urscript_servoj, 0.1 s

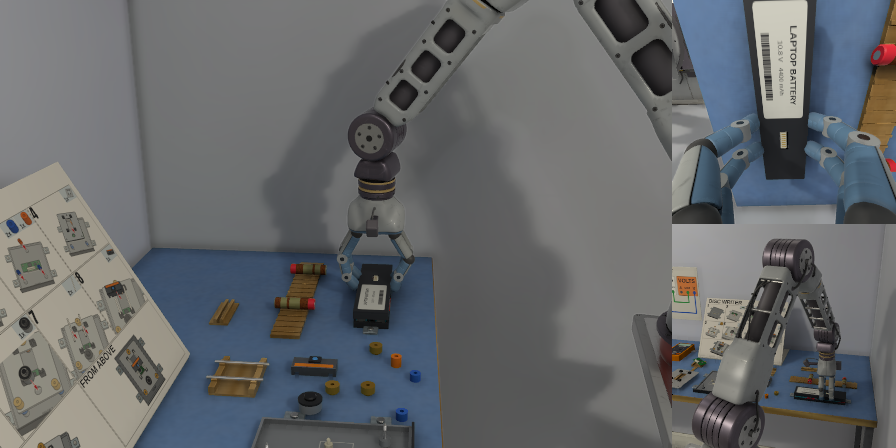R joints 11 31 111 -5 36 -16, 815 -115 30, 1 -6 -100, 99 16 0, 48, tips 19 -32 146, 18 32 146, -18 32 146, -18 -32 146. Torso joints 332. Base. Camera 587 952 492, 25 -91 -32, -96 -27 0
servoj([0.1951, 0.5435, 1.9418, -0.0956, 0.6328, -0.2794])
rq_move(158)
set_thumb([0.019, -0.032, 0.146])
set_index([0.018, 0.032, 0.146])
set_middle([-0.018, 0.032, 0.146])
set_ring([-0.018, -0.032, 0.146])
set_torso([0.332])
set_base([0.000, 0.000, 0.0000])

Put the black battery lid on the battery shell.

servoj([0.1953, 0.5454, 1.9423, -0.0962, 0.6303, -0.2792])
rq_move(189)
set_thumb([0.019, -0.019, 0.143])
set_index([0.017, 0.013, 0.141])
set_middle([-0.019, 0.012, 0.141])
set_ring([-0.019, -0.012, 0.141])
set_base([0.000, 0.000, -0.0001])
